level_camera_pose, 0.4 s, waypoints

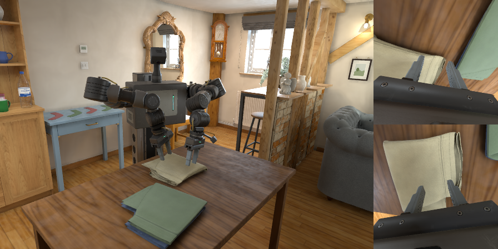R -90 496 1152, 25 96 10, -52 22 -83, 50. L 37 496 1076, -15 98 -12, -52 -18 -83, 50. Base. Camera 612, 1 28 96, 100 -3 0
R478624538525596510448522417050 L509624519485598488448482417050 B500500500

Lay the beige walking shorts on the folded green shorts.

R478624538524596510448521417050 L509624519484598488448482417050 B500500618
